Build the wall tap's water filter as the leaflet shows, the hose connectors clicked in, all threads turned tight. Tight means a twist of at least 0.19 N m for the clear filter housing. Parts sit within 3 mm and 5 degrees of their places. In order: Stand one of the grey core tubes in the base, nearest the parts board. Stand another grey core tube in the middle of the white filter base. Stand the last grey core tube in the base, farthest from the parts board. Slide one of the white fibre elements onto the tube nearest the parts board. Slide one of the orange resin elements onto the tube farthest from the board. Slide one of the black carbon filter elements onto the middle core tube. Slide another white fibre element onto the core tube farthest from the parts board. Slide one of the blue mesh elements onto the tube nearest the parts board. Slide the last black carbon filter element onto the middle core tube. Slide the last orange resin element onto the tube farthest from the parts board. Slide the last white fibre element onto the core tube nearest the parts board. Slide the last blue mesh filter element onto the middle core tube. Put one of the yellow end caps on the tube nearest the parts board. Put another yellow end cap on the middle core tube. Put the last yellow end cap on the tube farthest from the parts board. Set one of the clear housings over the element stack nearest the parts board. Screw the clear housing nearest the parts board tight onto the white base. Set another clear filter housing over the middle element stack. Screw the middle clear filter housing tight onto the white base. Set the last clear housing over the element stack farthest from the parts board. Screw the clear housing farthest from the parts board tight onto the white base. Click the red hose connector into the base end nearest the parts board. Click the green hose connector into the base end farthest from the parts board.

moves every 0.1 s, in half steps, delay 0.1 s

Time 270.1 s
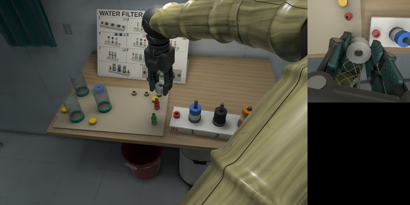C545 R504634404500600501589500454037e558535303

R602500477e551516446
R594502479e544518450
R575512483e534518464
R552518488
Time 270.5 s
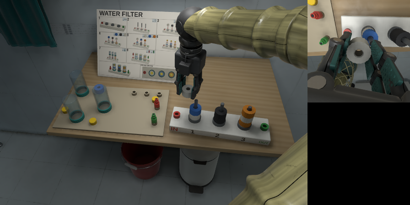C545 R525635399500600501589501454037e568540292

R527512494
R506504498
hold
R497498499
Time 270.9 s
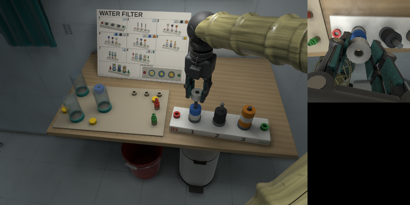C545 R529637398500600501589500454037e570540291

R500500500
R497508499
R496518501
R497524499
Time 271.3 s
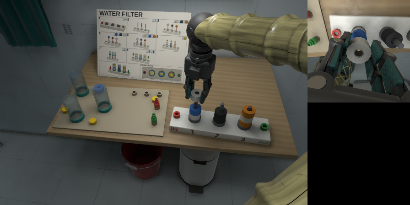C545 R528638398501600501589500454037e569541292

R499528498
R500534500e508516509
R500538500
R500532500
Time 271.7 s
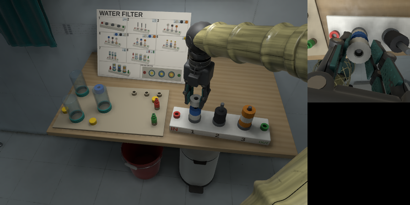C545 R528646398501600500589500454037e570544294

R500520500
R499508498
hold
hold
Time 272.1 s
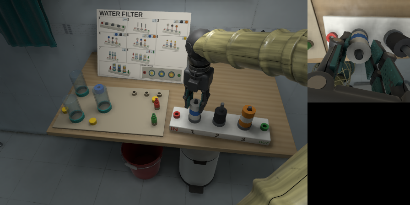C545 R529649398501600500589500454037e570544295

hold
R498500501500498500520
hold
hold
R500500500
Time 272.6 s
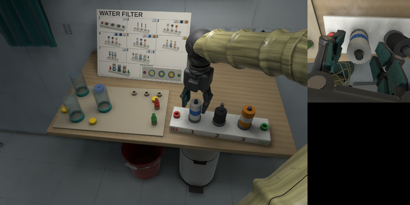C545 R528649398500600500589500455058e571544295

R500486500500502500500
R500464500
R489446505502504499500e492482488
R470440512500506500500
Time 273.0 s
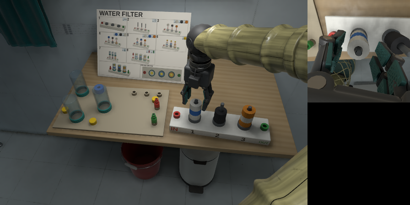C545 R528642399501600501588500453058e570542293

R445458526500506500500
R421490540500506500500e452480555
R407514544500508500500e448492570
R405520545500510500500e443496573
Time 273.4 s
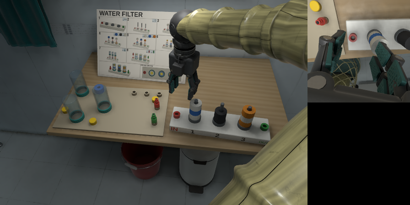C545 R515638405501600501586500449058e563538299

R404518546500510500500e440498573
R405516545500508500500e438500569
R404518546500508500500e435502569
R404518546503508501500e433504565
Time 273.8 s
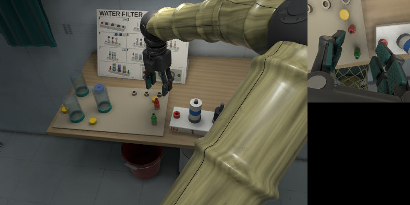C545 R491642416501600500582499443058e545537319

R406518547503508501500e432506561
R405518545501510502500e429510560
R405516545500510500500e428514559
R405518545500508500500e427516557
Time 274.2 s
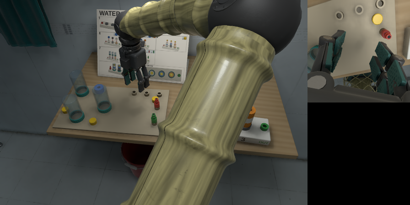C545 R470647426501600500578499437058e529540333

R405518545503508501500e425518554
R405518545503508501500e424522552
R408518546500508500500e423526550
R406518547500510500500e420530550
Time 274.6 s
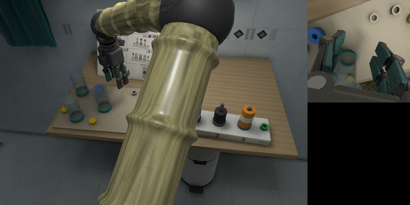C545 R449651436501600500574499432058e512545345

R410524544503510501500e421532544
R416530540503508501500e426536541
R434536531501506502500e441536534
R460544519500504500500e461532525
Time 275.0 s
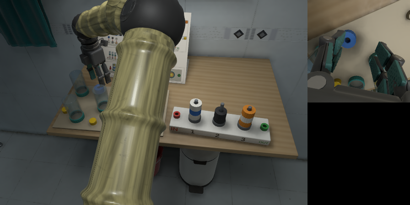C545 R430657444501600500569500428058e496553354

R484538508502504499500e484524515
R495518503503502501500e496508505
hold
hold
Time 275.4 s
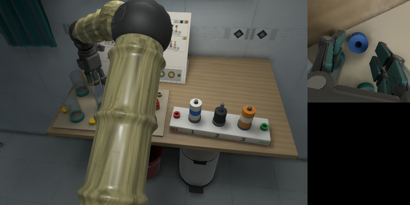C545 R428662446501600501568500427058e493556356

R502500499
hold
hold
R502500499
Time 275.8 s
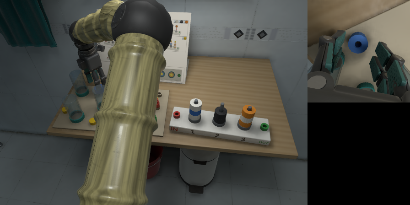C545 R428662446501600501568500427058e493556356

hold
hold
hold
R498514501
R499530503
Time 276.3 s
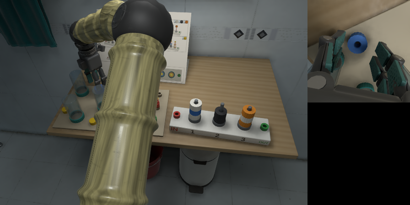C545 R428663446501600501568500427058e493556356

R499538503
R498532501
R499522498
R499514498
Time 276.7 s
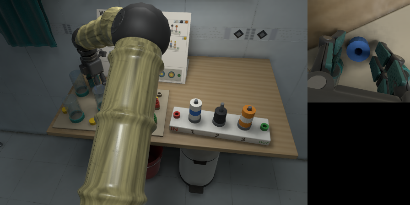C545 R428670446501600501568500427058e492559358

hold
R500502500
R500500500500500500478
hold
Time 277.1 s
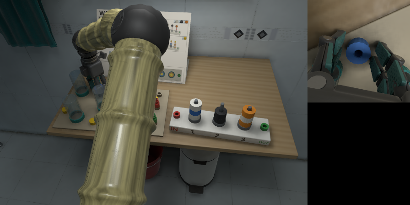C545 R428671446501600501568500427053e492560358

hold
hold
R502496499e509504499
R510478493
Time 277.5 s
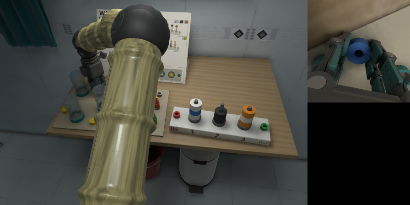C545 R428671446501600501568500427037e493560358

R524458489
R546450479
R569456467e564458466
R588462462e578460459
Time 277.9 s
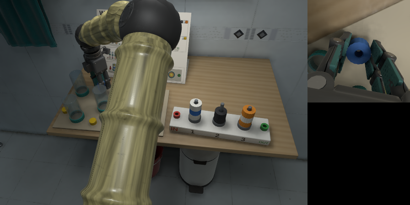C545 R438662441501600502568500427037e502552352

R594468461e578462454
R594470458e578466451
R596470457e576468448
R598472456e572470446
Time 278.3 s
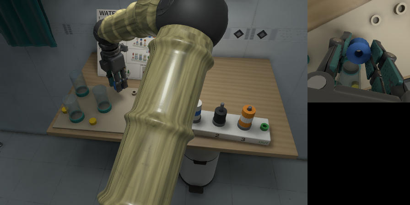C545 R459655433501600502568501427037e519544341

R597472458e571474444
R594472458e570478443
R596474457e569480441
R594474458e566484440
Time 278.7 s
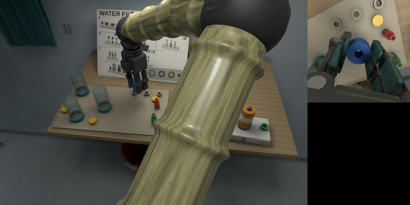C545 R481649423501600502568501427037e535538328

R594472458e564486437
R597472458e560488435
R597472458e559490433
R594472458e557494434
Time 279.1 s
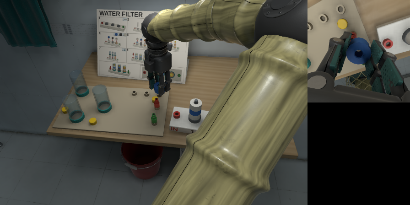C545 R500644415501600502568501427037e546536318

R594472458e556496432
R594472458e552498433
R594474458e549502432
R595474459e546504432
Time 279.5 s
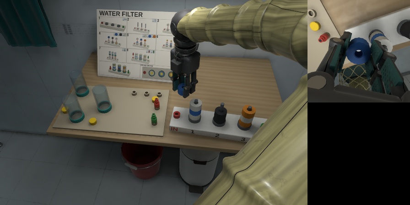C545 R524637405501600501568501427037e562536298

R595476459e545506433
R591482460e541510438
R585492462e538514444
R565512472
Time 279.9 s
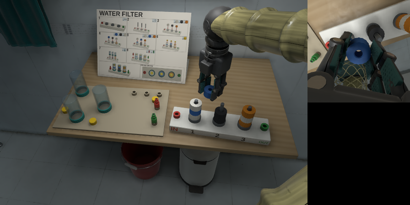C545 R544633396501600501568500427037e572538284

R541526483
R517520494
R502506499
R497498499
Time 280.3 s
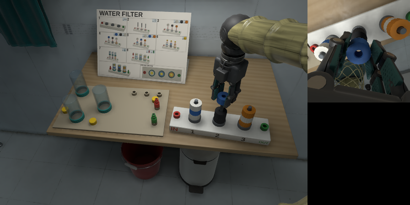C545 R550637394501600501568500427037e574540281

hold
hold
hold
hold
R496498501
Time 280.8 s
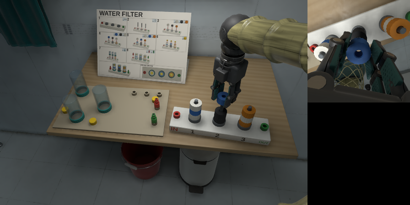C545 R550637394501600501568500427037e574540281

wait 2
R498500501
hold
R500504500
R503512501
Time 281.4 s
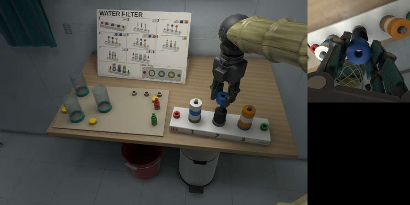C545 R550637394501600501568500427037e574540282

R503520501
R500526500
R499530498e509516506
R500534500e510518508
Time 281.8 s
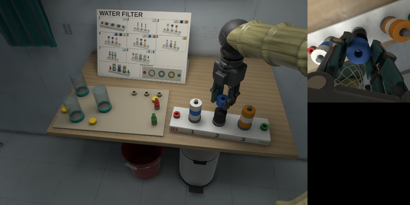C545 R550642394501600501568500427037e575542283

R500534500
R500526500
R497516499
hold
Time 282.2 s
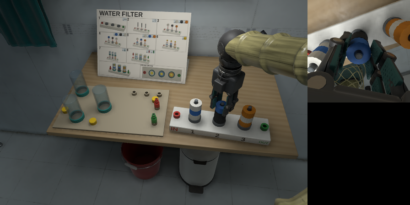C545 R550649394501600501568500427037e575544285

hold
hold
R503500501
R503500501500500500518
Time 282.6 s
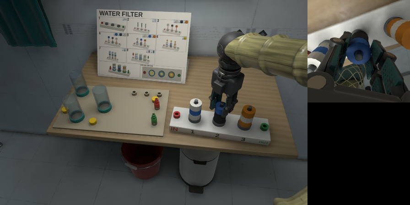C545 R550649394501600501568500427037e575544285

hold
hold
hold
R497496499
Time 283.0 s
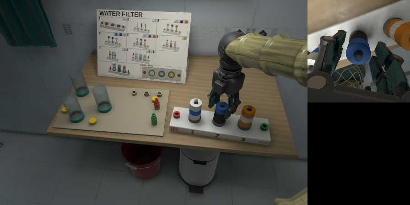C545 R551649394501600501568500427056e575544285

R497476499500496500500
R493450504500494500500
R477432513500490500500e488482496
R456428524500484500500e480480510
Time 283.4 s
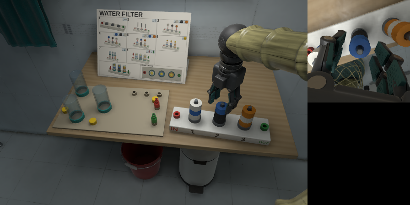C545 R549640395501600501571500430056e574541284

R435454540500480500500e469482537
R418482551500478500480e463488560
R411510553500478500500e460498571
R411522553500478500500e460506574
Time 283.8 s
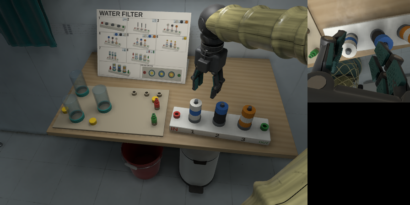C545 R532634405501600501582500442039e566538295

R411530553500478500500e459512577
R412530552500478500500e458514575
R412532552500478500500e457516573
R414532551501478502500e456520572
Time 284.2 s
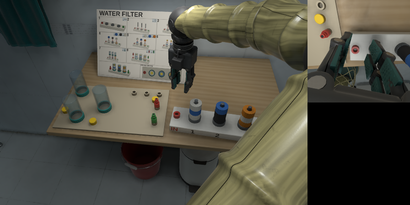C545 R512641416501600500590499457036e556541312

R416540550501478502500e455524570
R421548547503480501500e455530567
R432562539502482499500e463536560
R449570531500482500500e471542555
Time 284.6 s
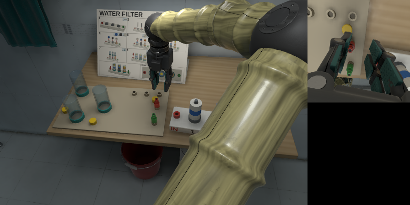C545 R495652426501600500596499472036e546548327

R470568520501486502500e485538539
R487556509503492501500e494528523
R497530499
R499510498500498500500
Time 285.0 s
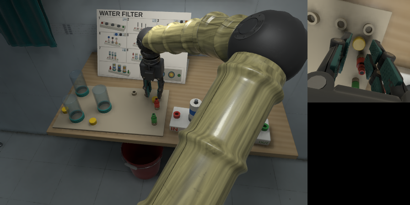C545 R490664429501600501598499479036e543554334

hold
hold
hold
hold
R499498498
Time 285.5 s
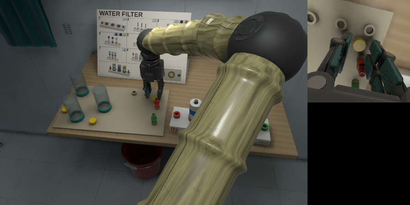C545 R490664429501600501598499479036e543554334

R501498497
hold
hold
hold
R500512500
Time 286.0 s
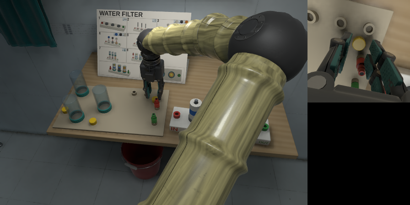C545 R490664429501600501598499479036e544554333

R500526500
R500530500501500502500
R500526500
R501520497
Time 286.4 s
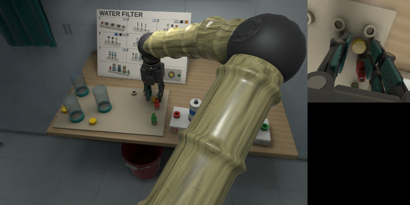C545 R491668429501600501598500479036e544556334

R500512500
hold
hold
R499500498500500500486
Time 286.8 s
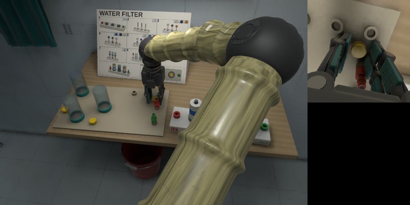C545 R491671429500600501598500479036e544557335

hold
hold
hold
R500496500e504504499
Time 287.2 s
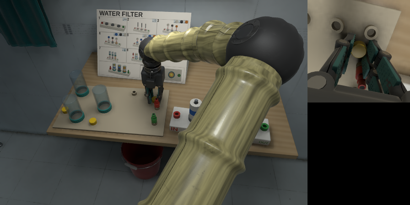C545 R491671429500600501598500479025e544557335

R502476499e505492492
R505452497e505478482
R511430488e512468471
R525422479e522464460
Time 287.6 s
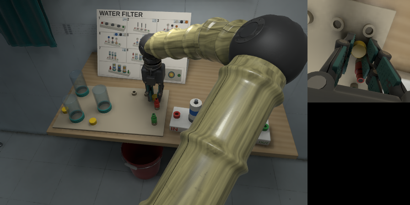C545 R492664428500600501598500479025e546553331

R541424468e532462446
R553432456e541466438
R563442447e548472431
R570450443e550476427
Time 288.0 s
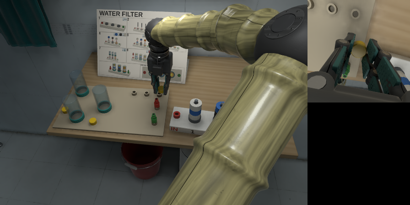C545 R501648420500600501598500479025e555545317

R572458441e551482424
R572462441e548486423
R570468443e545492426
R567474445e542498432
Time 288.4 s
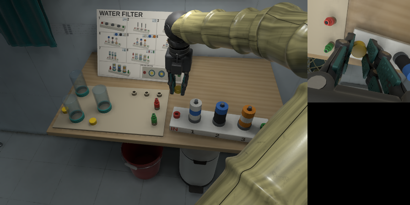C545 R517639407500600502598500479025e566542300

R555488457e535502444
R540500467e525504462
R521504484e512504482
R504502495
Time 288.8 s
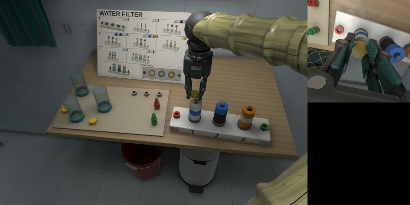C545 R529637399500600501598500479025e572543291

hold
hold
hold
hold
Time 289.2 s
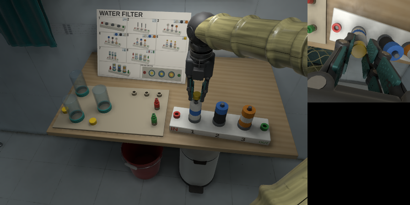C545 R529637398500600501598500479025e572543291

hold
R498500501
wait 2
R497508499502500499500
R497516499503500501500
R497518499
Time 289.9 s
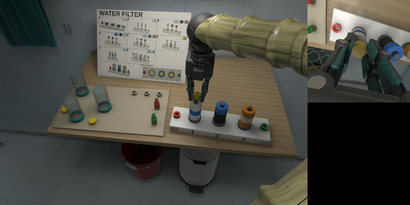C545 R528638398501600502598500479025e572543291

R500518500
R500520500
R499518498
R499510498
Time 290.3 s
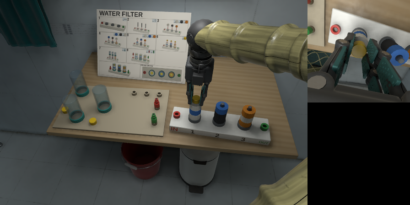C545 R528643398500600502598500479025e572544292

hold
hold
hold
R500502500500500500519
hold
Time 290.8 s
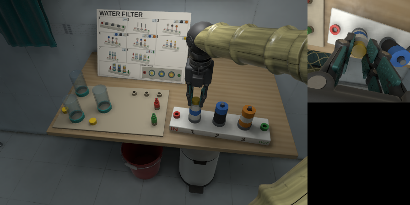C545 R528643398500600502598500479025e572544292

hold
hold
R494486499
R488462500500502500500e497490492
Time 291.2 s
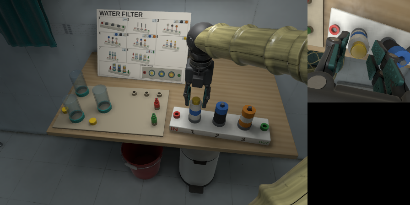C545 R528643398500600502598500479044e572544292

R465452501e487482499
R433462503500504500500e472472516
R408484505500504500500e460470533
R395506504499504498500e453474545
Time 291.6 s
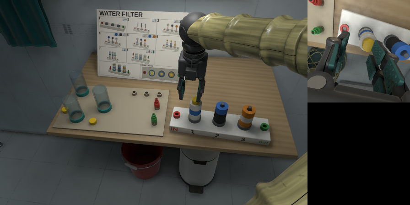C545 R518635399500600502597501477044e566539295

R392522503500506500500e450482552
R395528504500506500500e449486554
R395532504500506500500e447488558
R392532503e443490559
